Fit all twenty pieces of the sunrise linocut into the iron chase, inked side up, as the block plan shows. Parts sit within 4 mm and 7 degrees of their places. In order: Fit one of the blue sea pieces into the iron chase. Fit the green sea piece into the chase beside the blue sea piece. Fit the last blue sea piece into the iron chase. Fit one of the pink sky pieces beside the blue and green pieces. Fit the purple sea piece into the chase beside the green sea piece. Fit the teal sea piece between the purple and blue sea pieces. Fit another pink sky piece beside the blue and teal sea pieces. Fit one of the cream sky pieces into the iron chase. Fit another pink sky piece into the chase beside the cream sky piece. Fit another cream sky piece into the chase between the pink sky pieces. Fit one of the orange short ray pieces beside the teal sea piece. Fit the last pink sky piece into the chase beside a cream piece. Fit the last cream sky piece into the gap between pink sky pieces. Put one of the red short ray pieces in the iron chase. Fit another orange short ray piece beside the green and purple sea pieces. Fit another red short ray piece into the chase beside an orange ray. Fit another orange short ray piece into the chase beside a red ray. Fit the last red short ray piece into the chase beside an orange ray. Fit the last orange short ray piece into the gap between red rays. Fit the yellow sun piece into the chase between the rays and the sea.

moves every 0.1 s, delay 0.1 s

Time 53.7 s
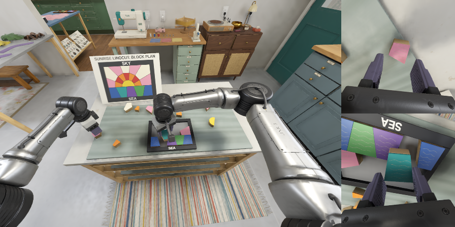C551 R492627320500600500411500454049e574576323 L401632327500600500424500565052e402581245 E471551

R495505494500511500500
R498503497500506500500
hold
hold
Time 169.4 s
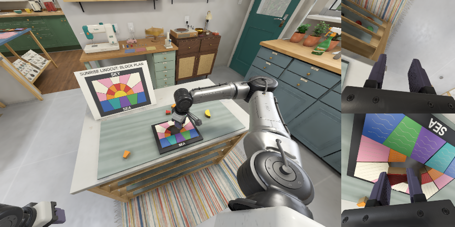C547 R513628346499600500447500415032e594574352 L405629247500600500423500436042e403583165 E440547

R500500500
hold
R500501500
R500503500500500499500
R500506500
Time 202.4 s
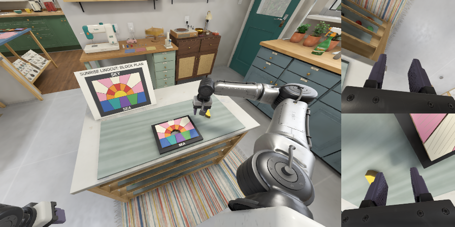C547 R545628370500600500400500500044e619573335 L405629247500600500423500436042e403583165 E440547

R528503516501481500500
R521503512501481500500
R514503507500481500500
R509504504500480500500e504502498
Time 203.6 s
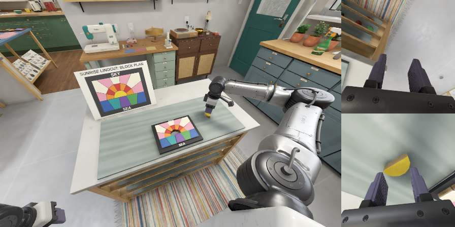C547 R560631378500600500466500406044e625573329 L405629247500600500423500436042e403583165 E440547

R500500500500459500500
R501500500500459500500
R500500500500459500500e501501500
R500500500500459500500
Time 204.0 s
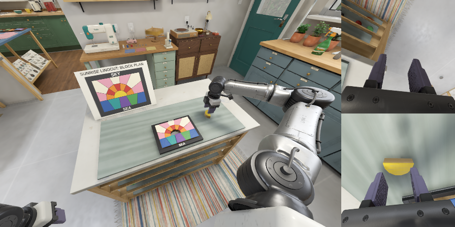C547 R560631378500600500527500404044e625572329 L405629247500600500423500436042e403583165 E440547

R500500500501458500500
R500500500501458500500
R500500500500459500500e501502500
R500500500500459500500
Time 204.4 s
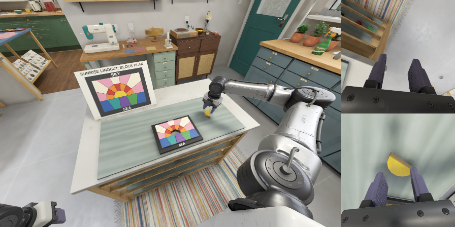C547 R560631378500600500577500436044e625572329 L405629247500600500423500436042e403583165 E440547

R500500500500463500500
R500500500500470500500
R500500500500478500500
R500500500500486500500
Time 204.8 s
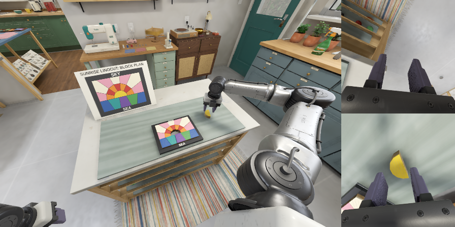C547 R560631378500600500599500485044e625572329 L405629247500600500423500436042e403583165 E440547

R500500500500493500500
hold
hold
R499503500
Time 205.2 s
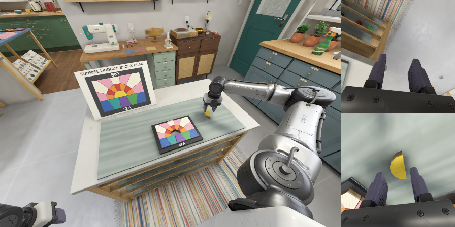C547 R560631378500600500600500498044e625571329 L405629247500600500423500436042e403583165 E440547

R499507500
R500511500e500505501
R500513500e498504502
R500512500
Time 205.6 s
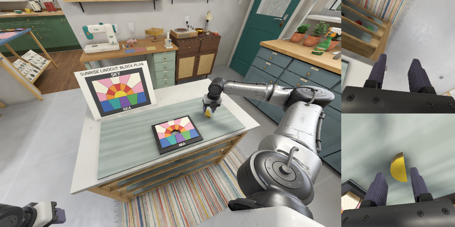C547 R560634378500600500600500498044e624572330 L405629247500600500423500436042e403583165 E440547

R500510500
R500506500
R500504500
hold
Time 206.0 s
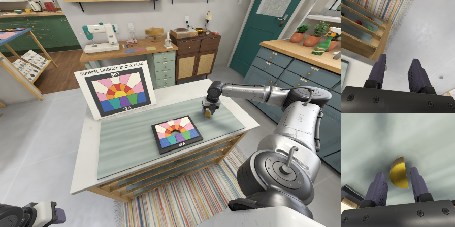C547 R560638378500600500600500498044e624572330 L405629247500600500423500436042e403583165 E440547

hold
R500500500500500500480
hold
hold
hold
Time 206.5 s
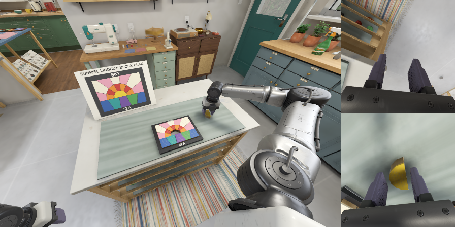C547 R560638378500600500600500498044e623572330 L405629247500600500423500436042e403583165 E440547

hold
hold
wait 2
R500499500500500500494
R500496500
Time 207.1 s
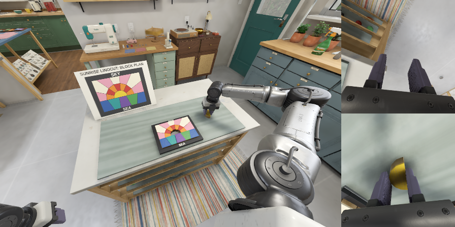C547 R560638378500600500600500498029e623572330 L405629247500600500423500436042e403583165 E440547

R500492500
R500488500
R500486500
R500488500
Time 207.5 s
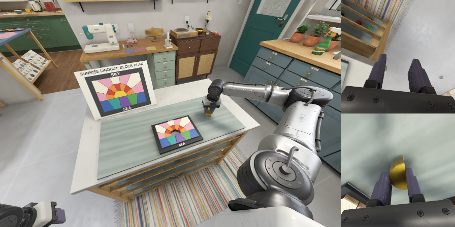C547 R560634378500600500600500498029e624572330 L405629247500600500423500436042e403583165 E440547

R500492500
R500496500
hold
hold
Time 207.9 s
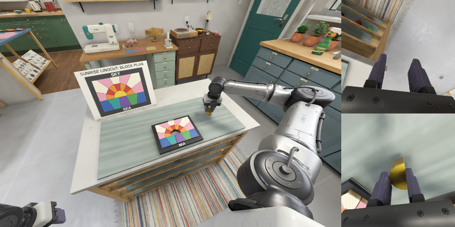C547 R560631378500600500600500498029e624572329 L405629247500600500423500436042e403583165 E440547

R495492497500504500500
R490485493500509500500
R483484489500513500500e497503504
R478489485500516500500
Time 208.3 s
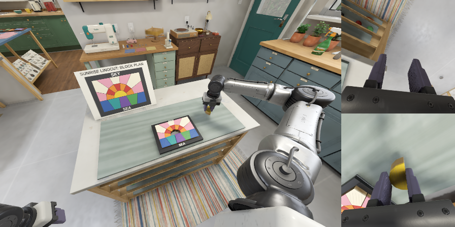C547 R557628376500600500599500489029e624571330 L405629247500600500423500436042e403583165 E440547

R472493480500518500500
R467497477500518500500
R465499476499517500500
R465500476499517500500
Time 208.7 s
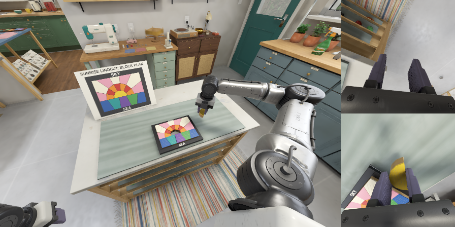C547 R545625367500600501593500464029e620572334 L405629247500600500423500436042e403583165 E440547

R466500475500518500500
R466500475500518500500
R466500476500518500500
R465500477500518500500
